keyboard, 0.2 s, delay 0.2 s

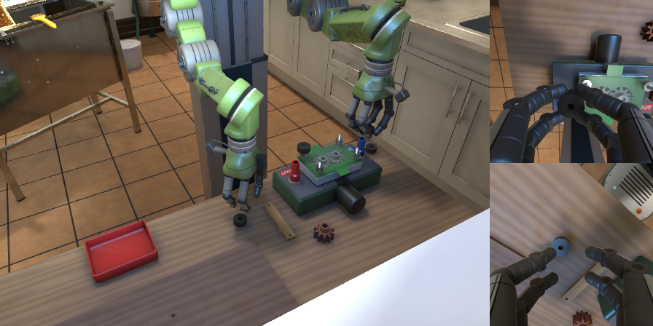R -20 613 654, 0 100 1, 42 -1 91, 35, tips 18 -25 146, 18 25 146, -18 25 146, -18 -25 146. L 280 514 782, 1 100 -1, -89 1 -46, 8, tips 19 11 145, 18 -13 146, -18 -12 146, -18 11 145. Base. Camera 1548, -2 61 79, 100 3 0

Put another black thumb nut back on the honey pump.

R> a2 f3 s2 q1 L> a3 x8
